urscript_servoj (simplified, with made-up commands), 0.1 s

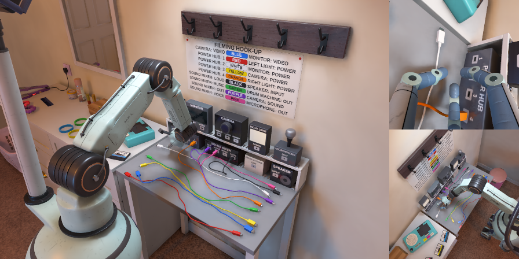R joints -7 54 98 -75 -39 90, 591 229 62, 37 66 -65, 91 -14 38, 25, tips 0 -21 147, 17 10 147, -18 10 146. Torso joints 318. Base. Camera -289 -666 863, 65 56 -51, 64 -77 -4
servoj([-0.1229, 0.9486, 1.7187, -1.3121, -0.6748, 1.5652])
rq_move(210)
set_thumb([0.000, -0.021, 0.147])
set_index([0.017, 0.010, 0.147])
set_middle([-0.018, 0.010, 0.146])
set_torso([0.318])
set_base([0.000, 0.000, 0.0000])

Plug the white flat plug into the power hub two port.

servoj([-0.1177, 0.9739, 1.6337, -1.5540, -0.7180, 1.6794])
rq_move(209)
set_thumb([0.000, -0.021, 0.146])
set_index([0.018, 0.010, 0.147])
set_middle([-0.018, 0.011, 0.146])
set_base([0.000, 0.000, -0.0003])
